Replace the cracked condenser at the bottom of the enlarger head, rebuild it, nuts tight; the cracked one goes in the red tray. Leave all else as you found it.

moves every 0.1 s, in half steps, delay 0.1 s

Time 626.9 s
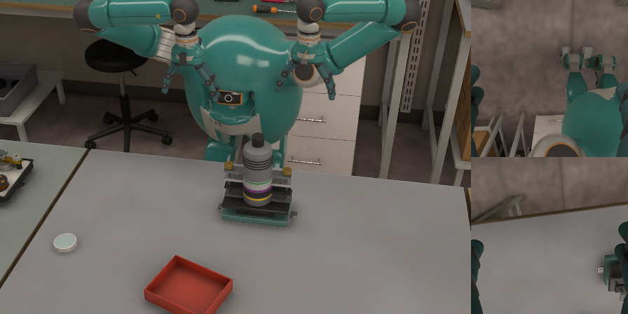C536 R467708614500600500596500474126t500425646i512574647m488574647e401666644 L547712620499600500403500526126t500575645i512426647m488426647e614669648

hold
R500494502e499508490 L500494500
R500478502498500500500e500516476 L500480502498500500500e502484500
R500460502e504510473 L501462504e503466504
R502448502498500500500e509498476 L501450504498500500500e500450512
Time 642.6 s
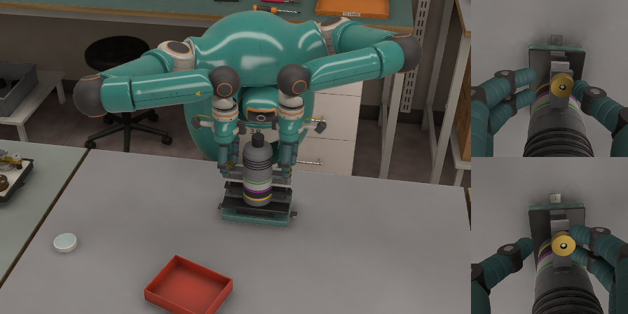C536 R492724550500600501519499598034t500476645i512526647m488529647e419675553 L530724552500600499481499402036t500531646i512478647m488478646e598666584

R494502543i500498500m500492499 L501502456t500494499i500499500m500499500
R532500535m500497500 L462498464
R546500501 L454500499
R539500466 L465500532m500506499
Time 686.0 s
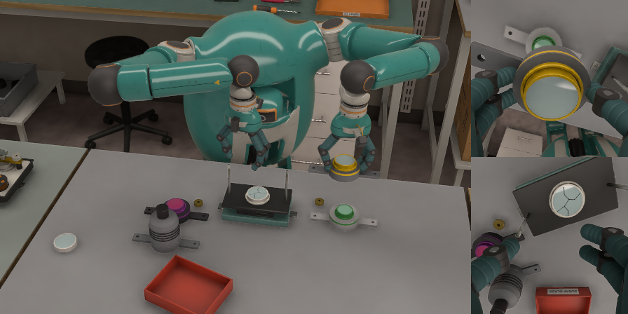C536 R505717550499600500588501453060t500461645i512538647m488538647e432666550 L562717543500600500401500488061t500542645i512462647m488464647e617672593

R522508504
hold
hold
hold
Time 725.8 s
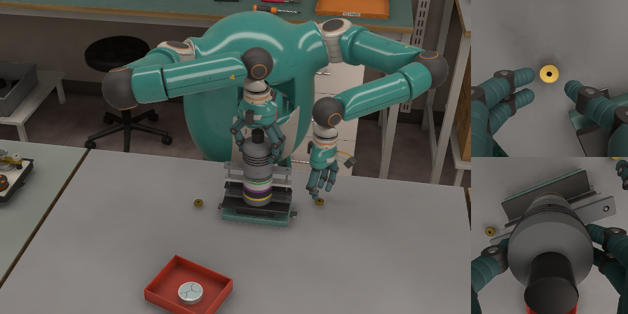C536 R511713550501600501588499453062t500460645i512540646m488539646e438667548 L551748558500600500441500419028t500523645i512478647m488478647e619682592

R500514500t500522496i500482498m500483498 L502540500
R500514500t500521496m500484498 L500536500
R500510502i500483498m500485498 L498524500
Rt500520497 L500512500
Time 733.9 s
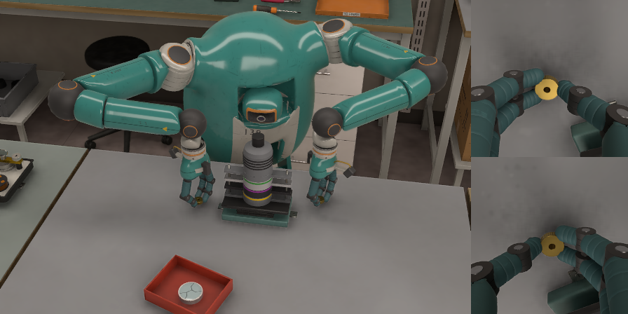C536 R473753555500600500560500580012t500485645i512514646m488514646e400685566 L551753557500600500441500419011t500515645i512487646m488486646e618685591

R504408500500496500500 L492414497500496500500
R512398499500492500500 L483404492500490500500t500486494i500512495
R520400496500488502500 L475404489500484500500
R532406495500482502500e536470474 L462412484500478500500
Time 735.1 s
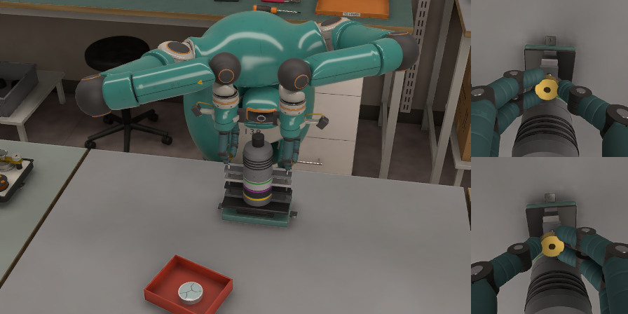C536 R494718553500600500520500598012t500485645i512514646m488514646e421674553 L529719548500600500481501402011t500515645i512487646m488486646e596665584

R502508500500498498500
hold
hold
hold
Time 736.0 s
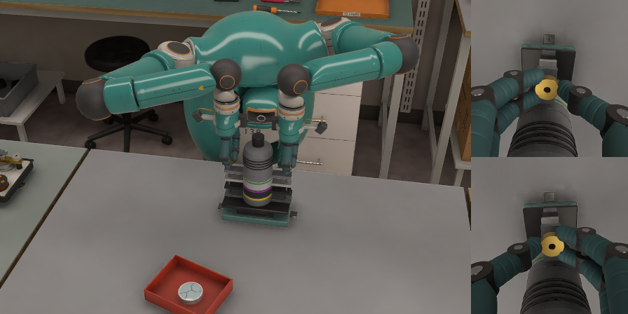C536 R494721553500600500518500598012t500485645i512514646m488514646e421677552 L529722548499600500482500402011t500515645i512487646m488486646e597667583

R500510500 L500510500
hold
L500502500
hold
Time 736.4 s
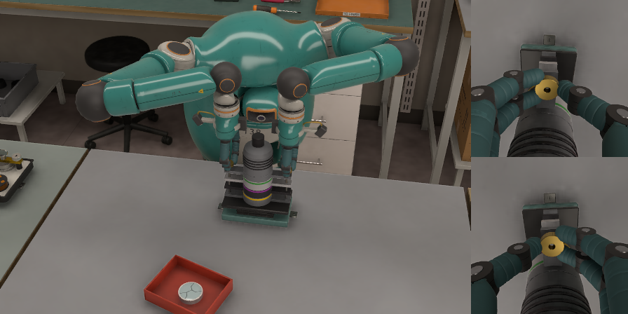C536 R494723553500600500518500598012t500485645i512514646m488514646e421678552 L529724548499600500481500402011t500515645i512487646m488486646e597667583

hold
R500500502t500507497i500494498m500494498 L500500502t500493498i500506498m500507498
R500500504t500501500i500499500m500499500 L499498506t500499500i500501500m500501500
Rt500499500i500502500m500502500 Lt500501500i500498500m500498500
R502500502t500498500i500503500m500503500 L496502504t500502499i500497500m500497500
R508502501t500497499i500504500m500504500 L490502505t500502499i500496500m500495500
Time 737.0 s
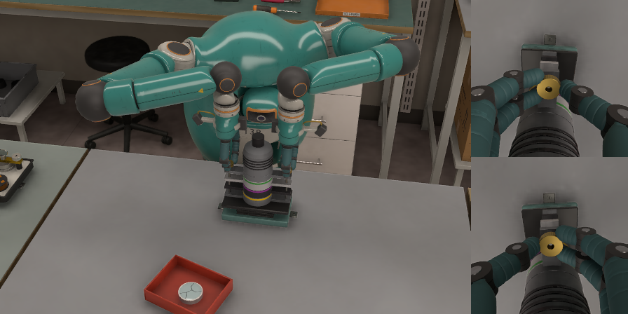C536 R494723553500600500518500598014t500483646i512514646m488515646e421677552 L529723549499600500481500402014t500517646i512486646m488485647e597667583

R512502503t500495499i500507500m500506500 L488502501t500505499i500492500m500493500
R502500520t500494500i500508500m500506500 L498500480t500505500i500492500
R485500534t500495500i500505500e487488509 L514500464
R465500514t500498500e464488522 L535500486e521496508
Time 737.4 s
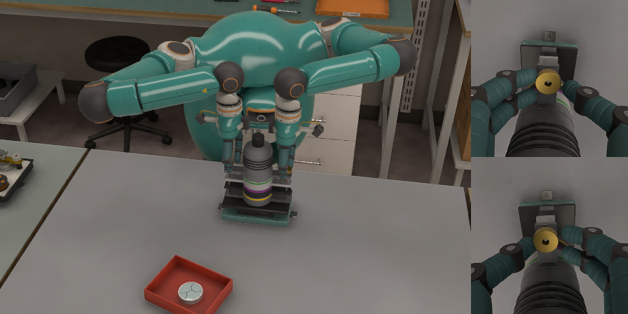C536 R495723555500600500518500598028t500476645i512521646m488520646e422678551 L527724548499600500481500402027t500522645i512478647m488479647e595668583

R454502485t500504499 L546500519500500498500
R484498459t500505499 L522498540i500502500m500505499
R523500453t500503500 L480502544i500502500
R545502483500500502500 L457500514
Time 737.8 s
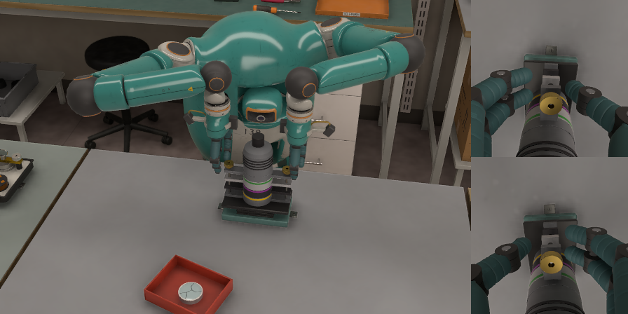C536 R489723553501600500518500598032t500474645i512523646m488523646e416677555 L533724550500600500481500402031t500524645i512476646m488477647e601667585

R546502515m500494499 L450500483t500496499
R516500541i500498500m500495499 L478500462t500493499
R481500546m500498500 L518500456
R457500516 L545502485t500499500
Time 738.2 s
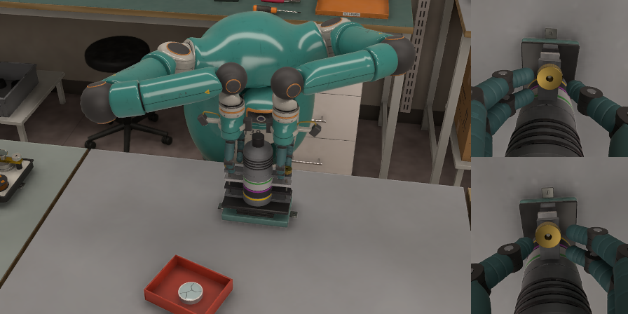C536 R496723555500600500518500598030t500476646i512524646m488523646e423677550 L526724548500600500481500402030t500524645i512477647m488477647e594667582

R452502485t500506499 L550502517i500505499m500501500
R484500459t500506499 L522500538m500505499
R523500453t500502499 L480500544i500501500
R545500483e544500475 L455500517m500501500
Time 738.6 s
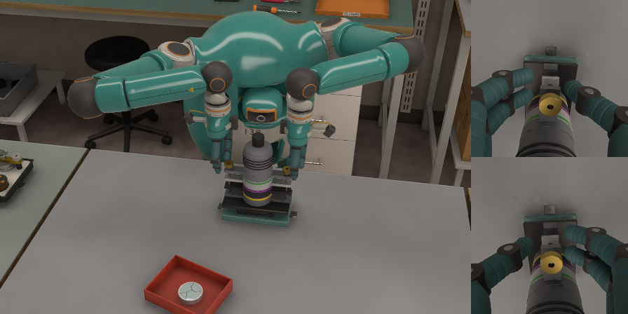C536 R489723553500600500518500598030t500476646i512523646m488522647e416678554 L533724550500600500481500402029t500523645i512477646m488477647e601667585

R544500516 L450502483
R516500541t500499500 L478502462t500493499
R481502546 L518500456t500497499
R457500516 L545500485t500499500
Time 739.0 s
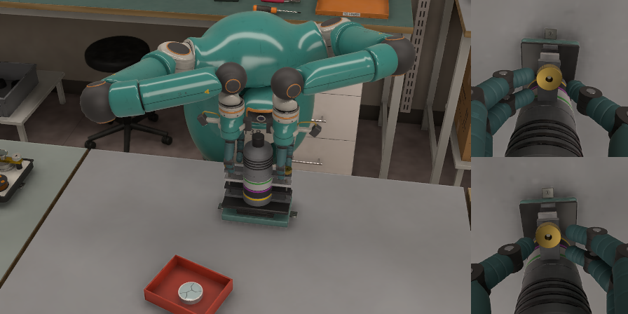C536 R496723555500600500518500598030t500477645i512523647m488523647e423677551 L526724548500600500481500402030t500524646i512477647m488477647e594667582

R452502485t500506499 L550500517i500505499
R484500459t500506499 L520500540m500505499
R523500453t500502500 L480500544t500501500i500501500
R545500483 L457500514
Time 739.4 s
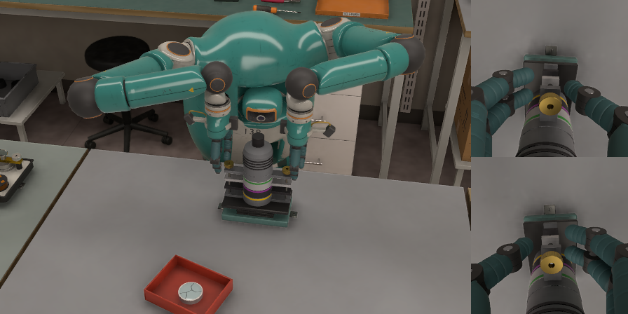C536 R489723553500600500518500598030t500476645i512523647m488522647e416677555 L533724550500600500481500402029t500523645i512477647m488477647e601667585

R544500518 L450502483t500497499
R516500541e516490494 L478502462t500493499
R481500546 L518500456
R457500516 L545500485t500499500
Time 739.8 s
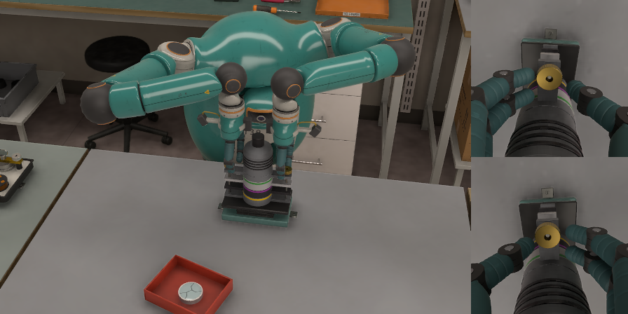C536 R496723555500600500518500598030t500477645i512523647m488523647e423678551 L526724548500600500481500402030t500525646i512477647m488477647e594667582

R452502485 L550502517
R484500459t500506499 L520502540m500505499
R523500453t500502500 L480500544
R545502483t500501500 L457500514
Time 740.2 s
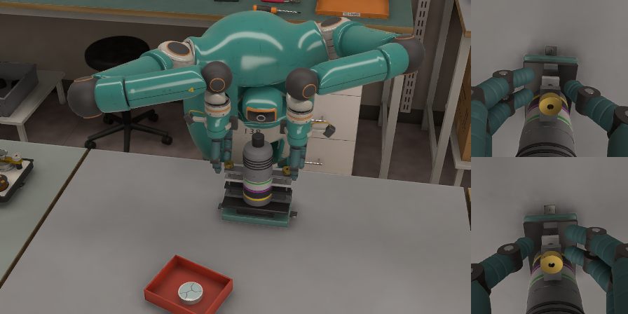C536 R489723553500600500518500598030t500476646i512523647m488522647e416677555 L533724550500600500481500402029t500523645i512477647m488477647e601667585

R544502516t500499500 L450500483
R516500541 L478502462t500493499
R483498546 L518500456t500497499
R457500516 L545502485t500499500
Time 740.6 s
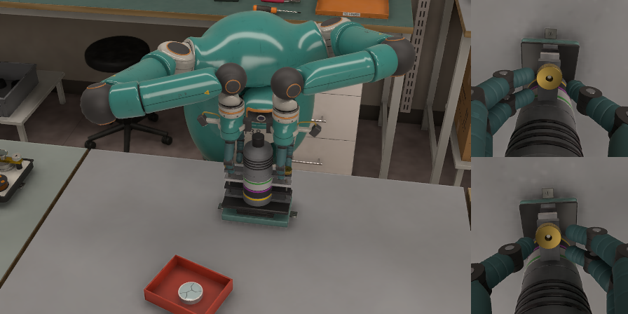C536 R496724555500600500518500598030t500476646i512523647m488523647e423678550 L526724548500600500481500402030t500524646i512477647m488478647e594667582

R452502485t500506499e447494530 L550502517m500501500
R484500459t500506499 L520502538t500501500m500505499e534488517
R521500454t500502500 L480500544
R537500484 L463498514m500501500
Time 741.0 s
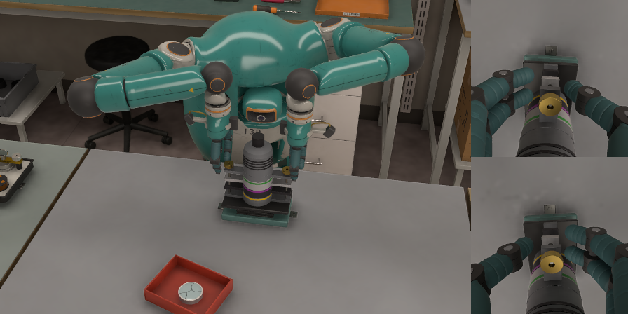C536 R489723553500600500518500598030t500476646i512523647m488522647e416677555 L533724550500600500481500402029t500523646i512477647m488477647e601667585

R538500514 L458500486
R524500520m500494499 L470500485t500493499
Rm500498500 L491500493
Lt500499500
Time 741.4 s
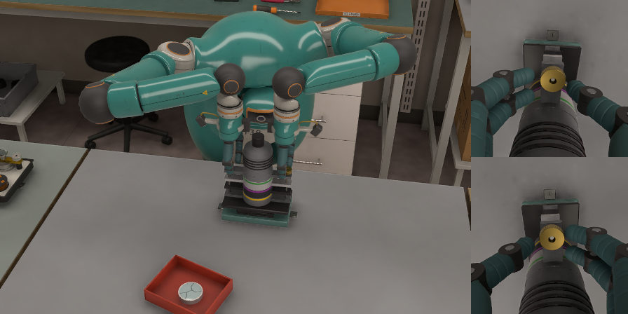C536 R496723553500600500518500598029t500477646i512523647m488523647e423678551 L526724550500600500481500402030t500525646i512477647m488478647e595666583

Rm500501500
hold
hold
R490500523 L508500479
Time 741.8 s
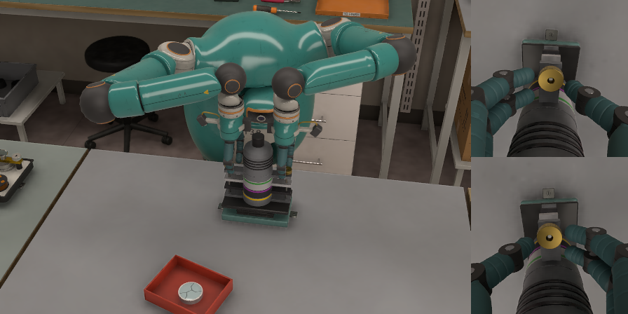C536 R496724553500600500518500598029t500477646i512523647m488523647e423678551 L526724549500600500481500402028t500523646i512477647m488478647e595666583

R480500540 L520500462
R461500516 L537500484
R454502485t500507498 L544500518m500502499
R486502459t500506498 L520500540m500506498
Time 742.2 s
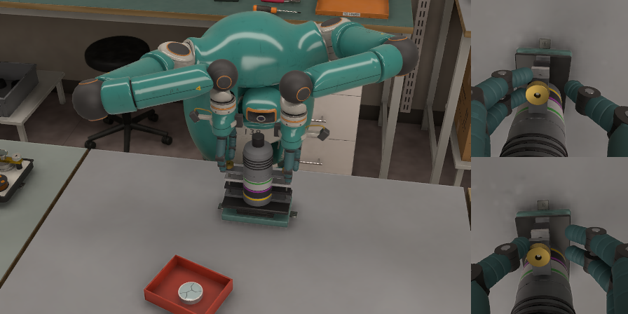C536 R490724557500600500518500598032t500474646i512523647m488523647e419677553 L532724546500600500481500402031t500523646i512477647m488473648e596667583

R523500453t500501499 L481500546m500503499
R545502483 L455500515m500501500
R544500518m500493499 L448502483
R516500541e516490494 L478502462t500493499
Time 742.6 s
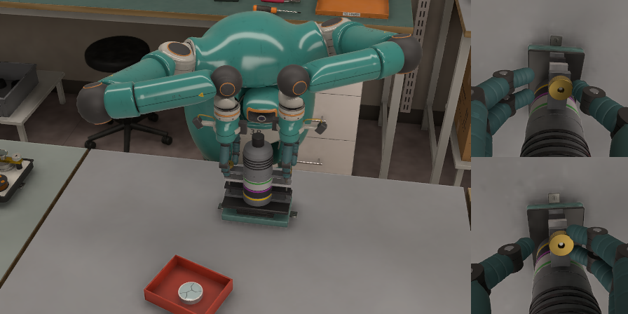C536 R495724551500600501518499598031t500477645i512525647m488525647e421679552 L528724551500600500481500402033t500527646i512477647m488478646e598666584

R483500546m500498500 L520500456t500497499
R457500516 L545500485t500499500
R452502485 L550502519
R484500459t500506499 L520502540t500501500m500505499
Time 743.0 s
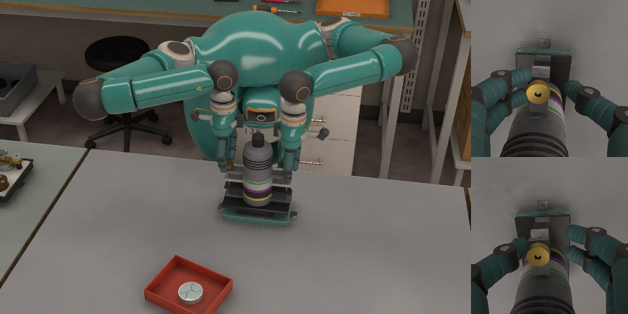C536 R490724557500600500518500598032t500474646i512523647m488522647e419677553 L532724546500600500481500402031t500523645i512476647m488474647e596667583

R523500453t500502500 L478500544
R543502484 L457500514m500501500
R544502518m500494498 L450500483
R516500541m500495499 L478502462t500493499
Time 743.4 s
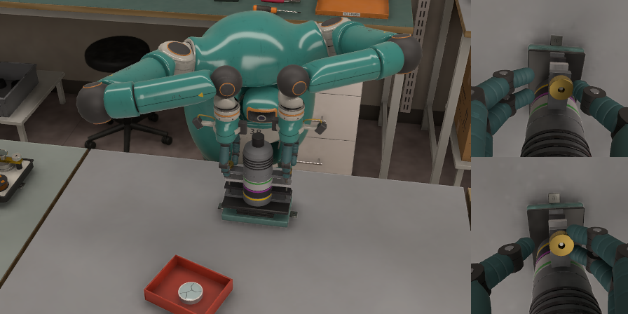C536 R495724551500600501518499598031t500477645i512525647m488525647e421679552 L528724551500600500481500402033t500528646i512477647m488478647e598666584

R483500546m500499500 L520500456
R457500516 L545502483t500499500
R450502485e447494530 L550502517
R484500459t500506499e481498510 L522500540
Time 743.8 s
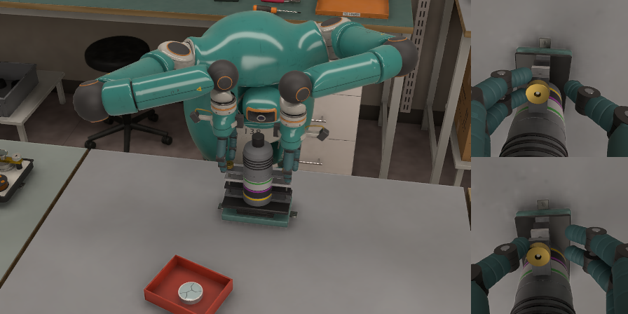C536 R490724557500600500518500598032t500474646i512523647m488523647e419678553 L531724546500600501481501402031t500523646i512476647m488474648e596668583

R523498453t500502500 L481500546
R545498483t500501500 L457498514
R544502518t500499500m500493498 L450502483
R516500543 L478502462t500493499
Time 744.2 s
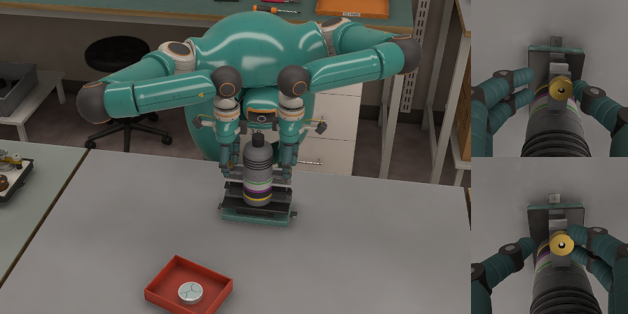C536 R495724551500600501518499598031t500477645i512525647m488525647e421679552 L528724551500600500481500402033t500528646i512477647m488477647e598667584

R481500546 L518500456t500497499
R457500516 L545500483t500499500
R452502485t500507499 L550500517
R484500459t500506499 L522502540t500501500e536488518
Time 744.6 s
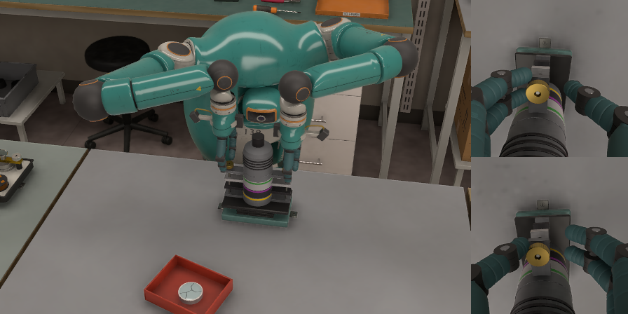C536 R490724557500600500518500598032t500474646i512523647m488522646e419678553 L531724546500600501481500402031t500523646i512476647m488474648e596668583

R523500453t500502500 L481500546
R545500483 L455500515
R544500516 L450502483t500496499
R516500541 L480500462t500493499
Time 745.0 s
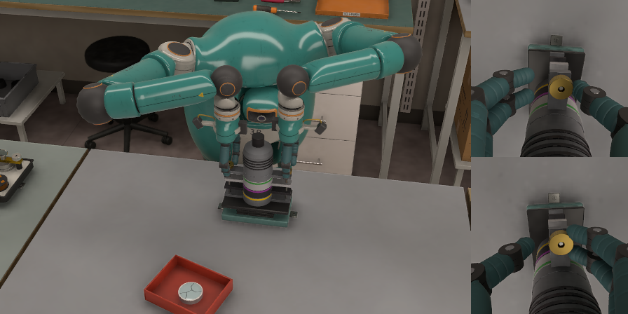C536 R495724551500600501518500598031t500477646i512525647m488524647e421679551 L528724551500600500481500402033t500528646i512477647m488477647e598666584

R483500546m500499500e481486512 L520500456
R457500516 L545502485t500499500
R450502487 L548502517
R484502461t500506498 L520502538
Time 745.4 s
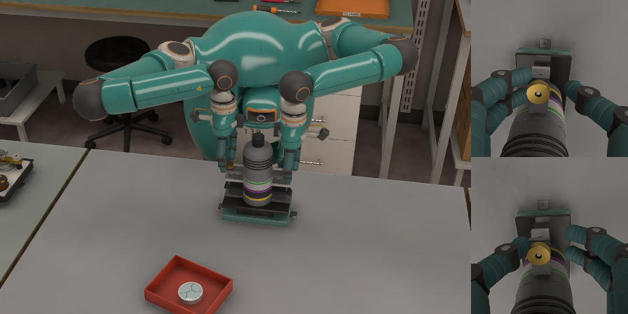C536 R490724557500600500518500598032t500474646i512523647m488523646e419677553 L532724546500600500481500402031t500523646i512476647m488474648e596667583

R521500454t500501499 L480500544
R539500484 L463500514
R538500514m500494499 L458500486
R522500520m500495499 L472500485t500494499
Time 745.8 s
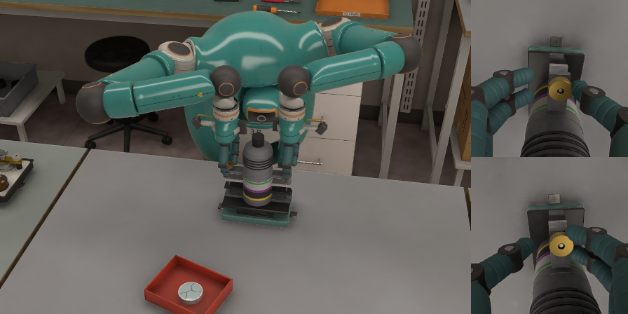C536 R494724551500600501518500598031t500476645i512523647m488525647e420679552 L529724551500600500482500402033t500527646i512477647m488477647e598666584

Rm500498500 Lt500497499
L500500498t500499500
hold
L502502496
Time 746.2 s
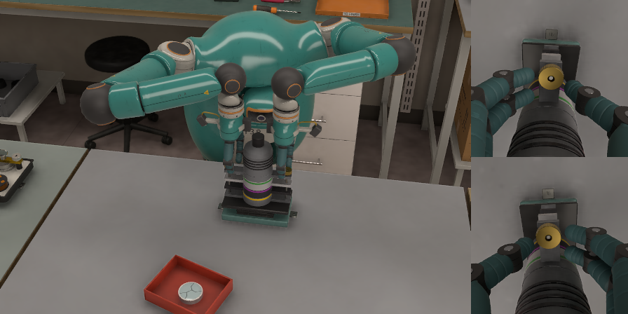C536 R496724553500600500518500598029t500476645i512523647m488522647e423679550 L526724549500600500481500402028t500523646i512477647m488477647e594667583

L510500477
R498500504 L520500464
R492500521 L537502486
R481500534 L546502517i500504499
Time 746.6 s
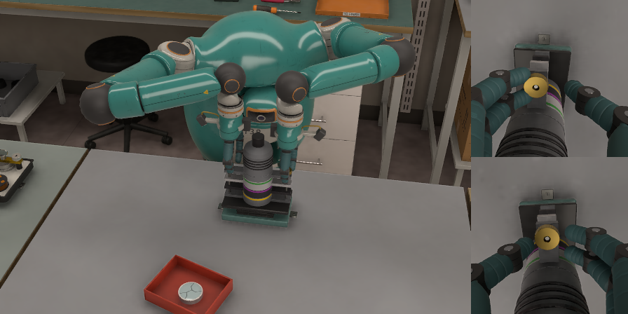C536 R496724554500600500518500598029t500476645i512523647m488522647e423679550 L529724545500600501481501402032t500523646i512474647m488474647e594667582

R465500514 L522502538
R456500484t500506499 L481498546m500503499
R482500462t500506499 L454496519
R519502454t500502500 L448500483t500498499
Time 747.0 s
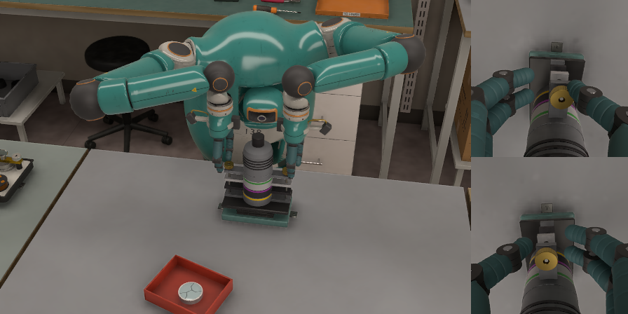C536 R489724554500600500519500598030t500476645i512523647m488522647e416678554 L531724552500600499482499402034t500529647i512477647m488478647e600667585

R543502484 L480502460t500494498
R548500515t500499500e544496477 L521500454m500499500
R520500540m500494498e516488494 L547500483t500499500
R483500546m500498499 L550502517
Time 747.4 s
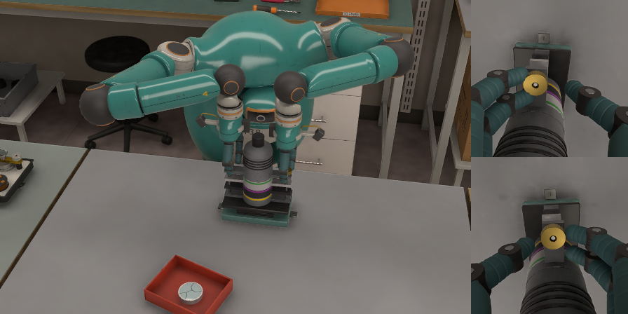C536 R497724554500600500518500598030t500477645i512523647m488523647e423679550 L528724545500600501481501402033t500524645i512473648m488474647e594668582

R457498516 L520502540m500505499
R450502485t500506499m500501500 L479500546
R480500460t500507499 L453496517
R521500454t500502500 L450498483
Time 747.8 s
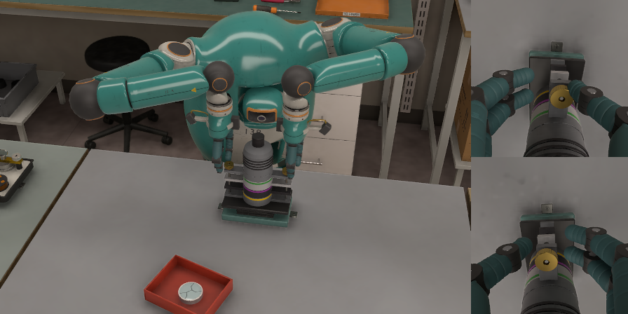C536 R489724554500600500519500598030t500475645i512523647m488522646e416678554 L531724552500600499482499402035t500529647i512477647m488477646e600667585

R545500483 L482502460t500494498
R548500517m500493499 L521502454
R520500540m500494499 L547502483
R483500546m500498500 L550500517t500501500
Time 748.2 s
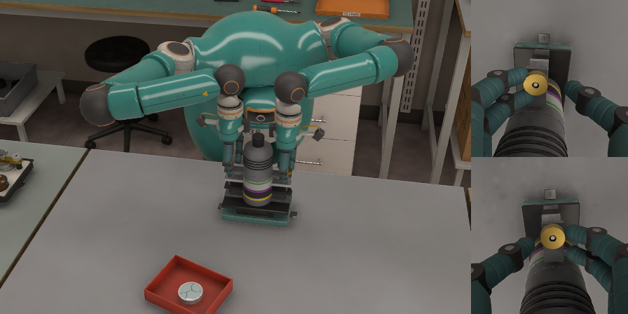C536 R497724554500600500518500598030t500477645i512523647m488524646e423679550 L528724545500600501481501402032t500523645i512473648m488474647e594668582

R457500516 L522500538e534486519
R448502487 L481498546m500503500
R478500462t500507498 L467498515m500501500
R517500454t500502499 L474502483502496500500t500497500
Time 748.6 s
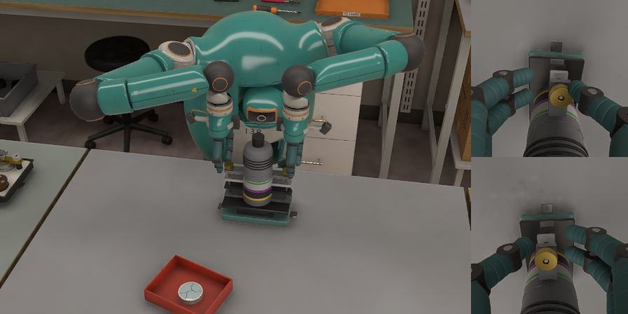C536 R489724554500600500519500598030t500475646i512523647m488523646e416679554 L531724552500600499482499402034t500529646i512477647m488477646e600666585

R531502485 L488502479502468500500t500494499
R524500518498496500500 L499500490502442500500
R512500523498472500500t500499501m500492499e510494495 L500500498508456501500t500499500
R505498510500448498500m500497500 L500502498512484501500
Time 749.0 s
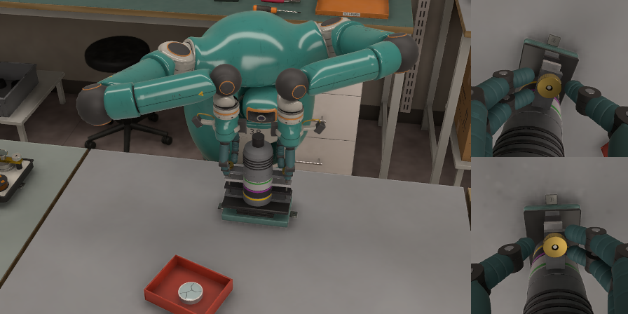C536 R494724553500600500514500599030t500477645i512523647m488524647e421680552 L529724549500600501508501400029t500523645i512477647m488477647e596665584

R500500500500436498500m500499500 L500504498510498501500
R500500498502438500500
R500500500508460503500
R500502500513486505500 L500498502
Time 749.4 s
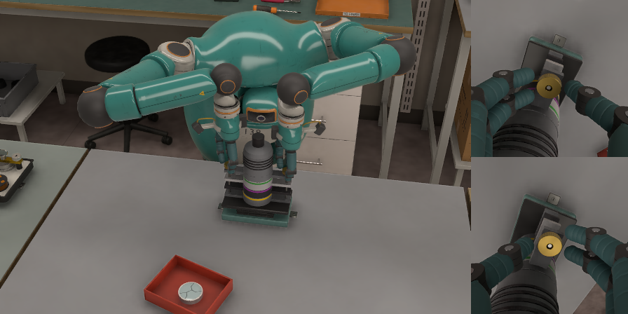C536 R494724554500600501471499596030t500476646i512523647m488522647e421681551 L529725548499600507511507401029t500523646i512477647m488477647e595667583

R500502500508498503500
hold
hold
R500500498t500509500i500492500m500491500 L500500498t500492500i500509500m500508500
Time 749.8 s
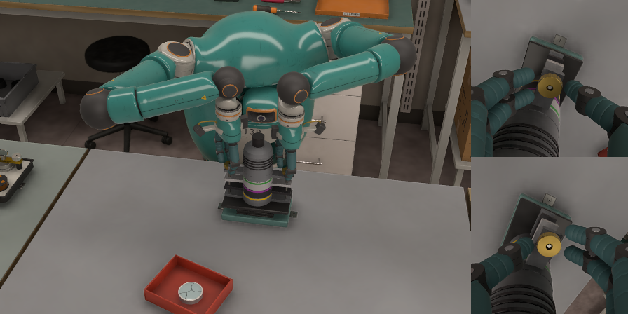C536 R494724554498600506468493595030t500476646i512523647m488522647e423682550 L529725549499600507511507401029t500523646i512477647m488477647e595667583

R502500498500502500500t500505498i500497499m500497499 L502500498t500496499i500503499m500502499
Rt500516494i500488496m500488496 L502500498500502500500t500485494i500511496m500511496
Rt500501500i500495500m500495500 Lt500495500i500505500m500505500
R500500500500502500500t500498501i500498501m500500501 Lt500502501i500502501m500502501
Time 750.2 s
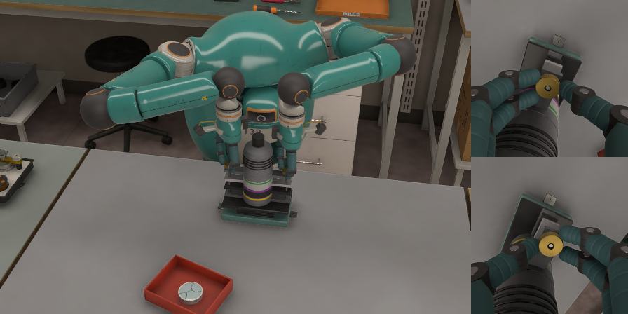C536 R494724553498600506469493595016t500483644i512516645m488515645e423682550 L529725548499600507510507401014t500516644i512484645m488484645e595667583

R498500500500504500500t500508497i500496499m500495498 L498500502500504500500t500495498i500504499m500502500
R498500500500516500500t500523489i500486494m500484493 L498502500500516500500t500480490i500514494m500513495
R500500498500528500500t500534480i500477488m500476487 L500502500500528500500t500468481i500522489m500522489
R500500500500534500500t500532481m500476488 L498500502500534500500i500523488m500522489
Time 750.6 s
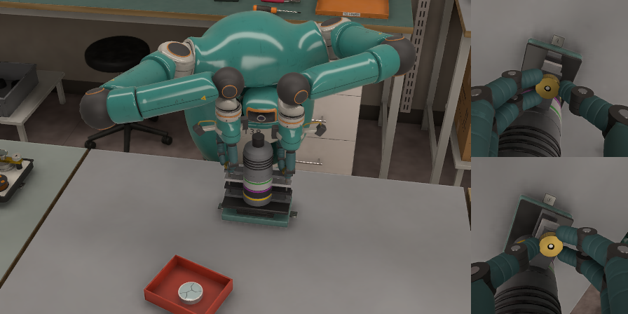C536 R494724553498600506474493596014t500483644i512514645m488515646e422682550 L529725548500600507505507400013t500516644i512486646m488486645e594667583

R498498502500536500500i500476488m500474487 L498500502500536500500t500469482i500525488m500523489
R498498502500534500500 L498498502500536500500
R498498502500534500500i500477489 L498498502500536500500
R498498502500534500500e493486507 L498500502498536502500
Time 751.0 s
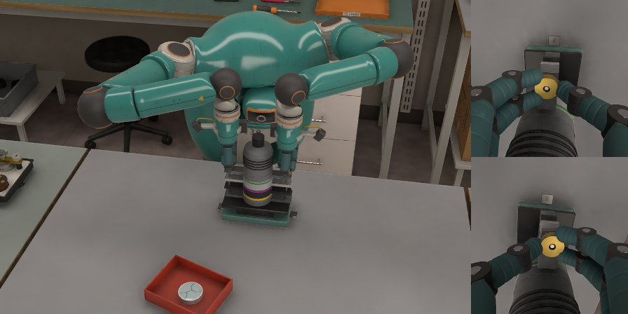C536 R494724553500600507503493600010t500486643i512513645m488514645e421681551 L529725548502600507476507403010t500514643i512486645m488487645e593668582

R500498502500536500500 L500500504498534502500
R500498502500536500500 L500498504500534500500
R500498502500534500500 L500500502500536500500
R500498502500534500500 L500500502500536500500
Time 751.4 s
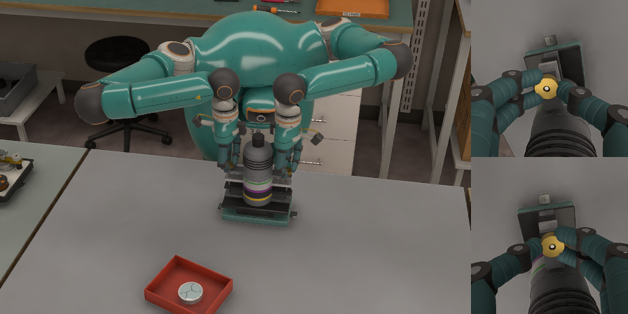C536 R494724553502600506529493595010t500486643i512513645m488514645e420679552 L528725548503600506452507413010t500514643i512486645m488487645e593669581

R500498502500532500500 L500500502500534500500
R500498502500522500500 L500500502500520500500
hold
hold
